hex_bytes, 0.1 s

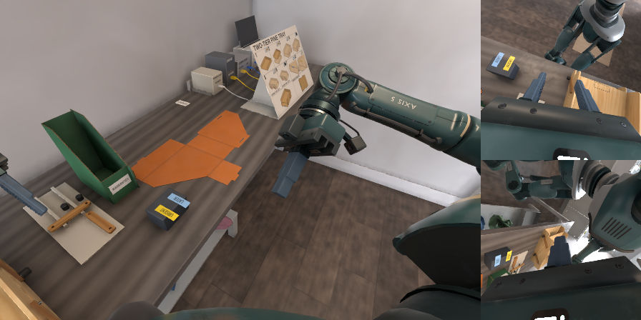R 66 271 234, -48 50 -72, 37 -64 -68, 0. L -318 277 171, 63 72 -27, -38 -1 -92, 56. Base. Head -23 42. Camera 498, 0 67 74, 100 0 0

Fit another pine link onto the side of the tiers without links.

800800800800800800FFE8008008008008008007CC83078E77C800800
